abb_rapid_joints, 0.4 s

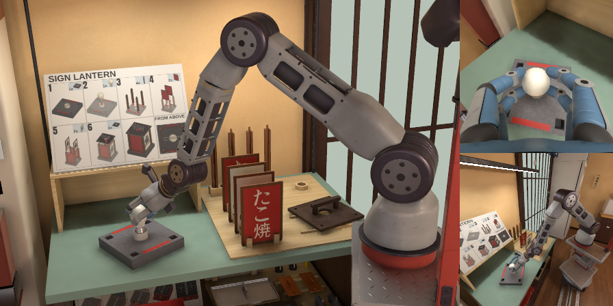R joints 12 48 110 20 -27 81, 923 -186 913, 68 -31 -66, -42 -91 -1, 31, tips 19 -24 146, 18 23 146, -18 24 146, -18 -25 146. Torso joints 483. Base. Camera 371 1147 1621, 20 -91 -36, -98 -20 -3
MoveAbsJ [12.1,48.3,110.1,19.7,-27.5,80.9], vmax, fine, tool0;
g_MoveTo 31.5;
Set_thumb [18.8,-24.2,146.0];
Set_index [18.4,23.2,146.0];
Set_middle [-18.4,23.5,146.3];
Set_ring [-18.4,-25.1,146.3];
Set_torso [482.6];
Set_base [0.0,0.0,0.0];

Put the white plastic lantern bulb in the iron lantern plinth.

MoveAbsJ [12.0,48.9,110.0,20.2,-28.1,80.4], vmax, fine, tool0;
g_MoveTo 16.2;
Set_thumb [17.8,-12.6,142.4];
Set_index [19.4,6.8,140.5];
Set_middle [-17.4,5.1,139.8];
Set_ring [-17.4,-6.1,139.8];
